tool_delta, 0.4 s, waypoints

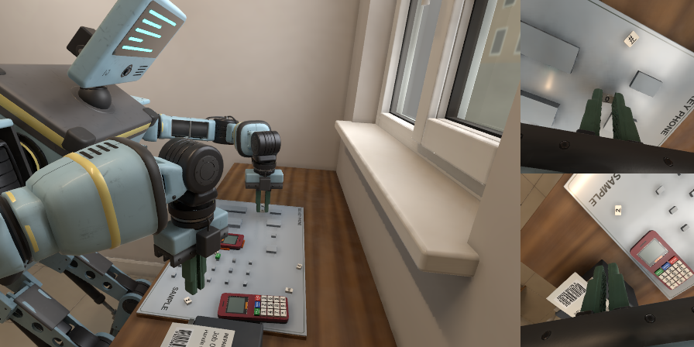R -94 346 405, 0 100 0, 60 0 80, 6. L 25 418 840, 0 100 0, 100 0 8, 14. Base. Camera 460, 2 34 94, 100 -4 0

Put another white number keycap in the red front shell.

R500500500500500500502 L462447486501500558495 B500500500
